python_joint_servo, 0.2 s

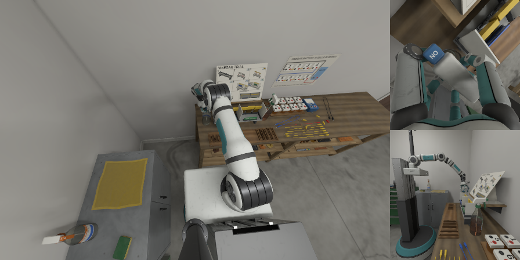R joints -9 72 60 -29 51 -146, 751 10 203, 8 -37 -93, -99 10 -12, 51, tips 0 -54 146, 27 -8 147, 17 22 145, -11 16 145, -17 -6 145. Torso joints 963. Base. Head -5 58. Camera 12 181 1066, 52 -5 -85, -9 -100 0
arm.servo_j([-0.149, 1.253, 1.040, -0.501, 0.888, -2.542])
arm.gripper.move(0.051)
arm.move_thumb(0.000, -0.054, 0.146)
arm.move_index(0.027, -0.008, 0.147)
arm.move_middle(0.017, 0.022, 0.145)
arm.move_ring(-0.011, 0.016, 0.145)
arm.move_little(-0.017, -0.006, 0.145)
torso.move(0.963)
base.move(0.000, 0.000, 0.000)
head.move(-0.088, 1.016)

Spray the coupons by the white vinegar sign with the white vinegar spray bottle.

arm.servo_j([-0.150, 1.261, 1.034, -0.500, 0.888, -2.543])
arm.gripper.move(0.037)
arm.move_thumb(0.000, -0.052, 0.146)
arm.move_index(0.022, -0.007, 0.146)
arm.move_middle(0.017, 0.021, 0.145)
arm.move_ring(-0.011, 0.015, 0.145)
arm.move_little(-0.016, -0.006, 0.145)
